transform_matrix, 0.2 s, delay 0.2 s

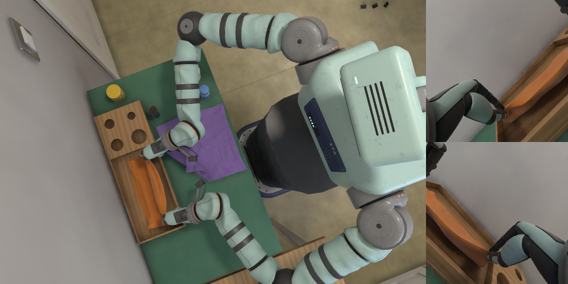R 562 -145 78, 41 0 -91, 91 -1 41, 0, tips 13 30 105, 14 40 105, 5 38 53. L 573 59 68, 43 -1 -90, -90 1 -43, 0, tips 12 -30 105, 14 -43 105, 5 -38 52. Base. Camera 386 -3 1165, -4 -10 -99, -93 36 0
right matrix: 0.006 0.914 0.406 0.562 1.000 -0.006 -0.001 -0.145 0.001 0.406 -0.914 0.078; gripper: 0.000; thumb: 0.013 0.030 0.105; index: 0.014 0.040 0.105; middle: 0.005 0.038 0.053
left matrix: -0.011 -0.905 0.426 0.573 -1.000 0.010 -0.006 0.059 0.001 -0.426 -0.905 0.068; gripper: 0.000; thumb: 0.012 -0.030 0.105; index: 0.014 -0.043 0.105; middle: 0.005 -0.038 0.052
base: 0.000 0.000 0.000

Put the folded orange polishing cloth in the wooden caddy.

right matrix: 0.006 0.965 0.262 0.561 1.000 -0.006 -0.002 -0.145 -0.001 0.262 -0.965 0.042; thumb: 0.014 0.044 0.100; index: 0.017 0.029 0.100; middle: 0.005 0.037 0.053
left matrix: -0.010 -0.939 0.343 0.575 -1.000 0.009 -0.005 0.059 0.001 -0.343 -0.939 0.038; thumb: 0.013 -0.045 0.100; index: 0.016 -0.031 0.100; middle: 0.005 -0.038 0.053
